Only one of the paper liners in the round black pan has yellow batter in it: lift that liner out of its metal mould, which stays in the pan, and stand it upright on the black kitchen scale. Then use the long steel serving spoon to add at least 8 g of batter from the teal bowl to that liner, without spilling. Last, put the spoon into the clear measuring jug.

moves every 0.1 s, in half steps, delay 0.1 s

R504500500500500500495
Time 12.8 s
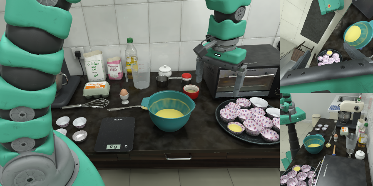C534 R556588378501600500431500572110e509491356

R506504504500496500500
R510514511499492498485
R517530521497484495500
R526544532496476491489
R532552538497472488500
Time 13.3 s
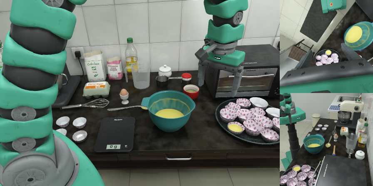C534 R558592381503600499425503566084e510494359

R533554540497468488488
R530552539497468488500
R533552540498468487489
R533554540498468487500
R533552540497468488489
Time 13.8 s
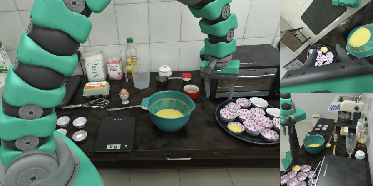C534 R566607392514599498410514541061e515504370

R532552538497468488500
R534552542497468486489
R531554541497468486500
R533554540498468487489
R533554540497468488500
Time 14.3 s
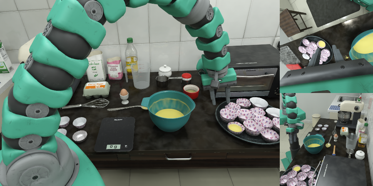C534 R575624404526597500404526509028e521519381

R535558541497468488492
R534566537497472490500
R534572528500478491500
R531576518501486493500
R529572508501494497497
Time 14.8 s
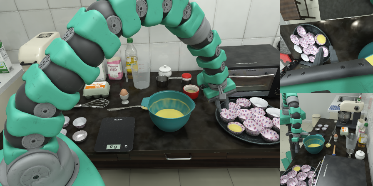C534 R582640412533594504407533488020e526532387

R524556504
R519538502
R512518501
R504508500
hold
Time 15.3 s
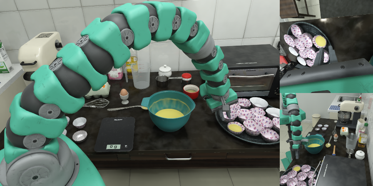C534 R587651413534594505407534487017e531544389

hold
hold
hold
R504500498
R505500497
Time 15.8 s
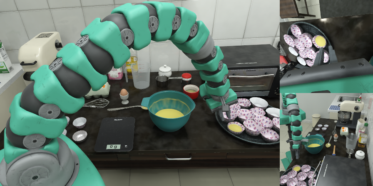C534 R587651413534594505407534487017e532544389

hold
hold
R503502501
R507512501
R513526500
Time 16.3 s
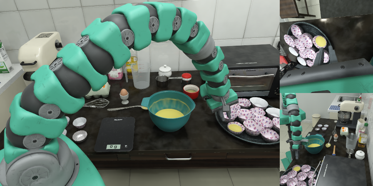C534 R587652413534594505407534487017e532544389

R521542498
R525550501
R523544502
R519536502
R514530502
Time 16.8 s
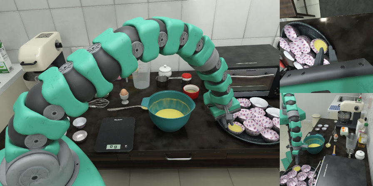C534 R592663413533594505407534487017e537555390

R512524501
R507512501
hold
R503500501500500500497
R502500499500500500496
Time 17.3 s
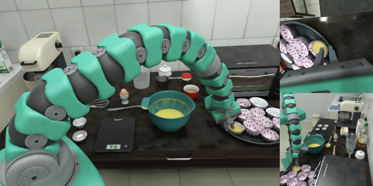C534 R594667413534594505407534487017e538560390

R502500499
R502500499500500500497
hold
R503500501500500500497
hold
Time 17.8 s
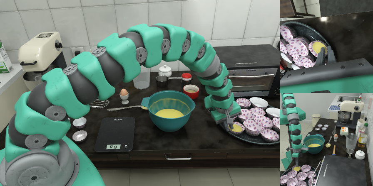C534 R594667413534594505407534487003e538560390

R502500499500500500497
hold
hold
hold
hold
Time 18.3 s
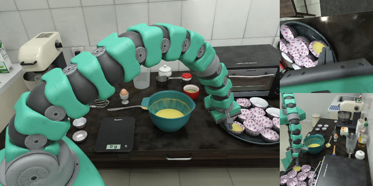C534 R594667414535594505407535487001e538560390

R502494499499500503508
R502484499
R502470499500500500500
R503458501500500496500
R503448501501500488500
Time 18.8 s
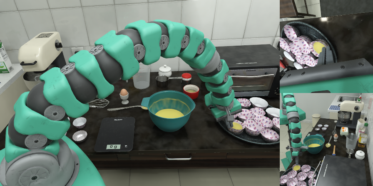C534 R594663413535594505407535487002e538557389

R504446500502500481500
R504456498502500481500
R504468498502500486500
R501486497501500493500
hold
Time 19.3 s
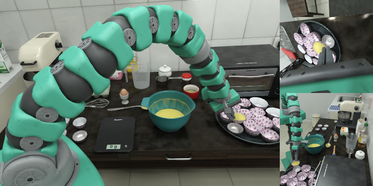C534 R594651413548588506413548487002e530547391

hold
hold
R503500501
R498496501
R492488502
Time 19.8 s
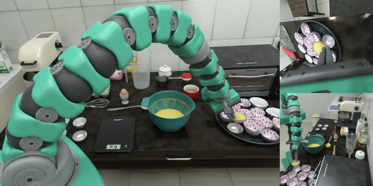C534 R593651413548587507414549487002e529547391

R480474501
R470460501500502500500
R454446502
R441438502499504503500
R430434503499506503500
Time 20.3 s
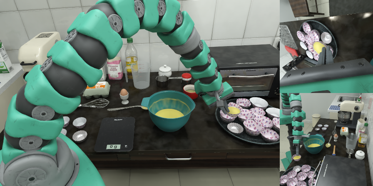C534 R584641414549587507414549488002e521538392

R418440504
R410450506498504501500
R402468503499506503500
R401480506499506503500
R394494507499506503500
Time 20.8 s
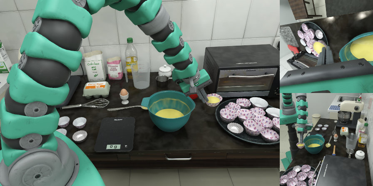C534 R560628415549587505413549492002e499522397

R395498509498506501500
R397500508498506501500
R394502507497506504500
R394500507499506503500
R394500507499506503500
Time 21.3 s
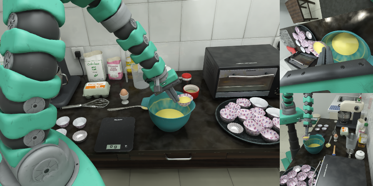C534 R530627417549587503413549496002e471520405

R393502505
R394502507499504503500
R394500507498506501500
R396504506496506502500
R397510508499506503500
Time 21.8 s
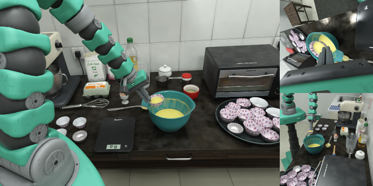C534 R501627419550587500413550500002e442519407

R402520510
R410530508499504503500
R420542505
R428552504499502503500
R433558504499502503500
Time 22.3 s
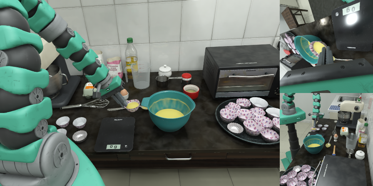C534 R476635421549587499413549503002e418525408

R437562504
R444560503
R451552504501502502500
R462538505
R474528501
